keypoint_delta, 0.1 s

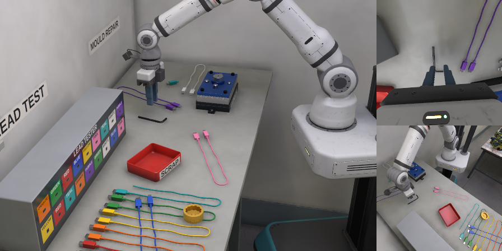R -128 810 1631, 1 100 0, 39 -1 92, 22. Camera 881, 0 49 87, 100 1 0

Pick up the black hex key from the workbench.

R480514483497500500501501498
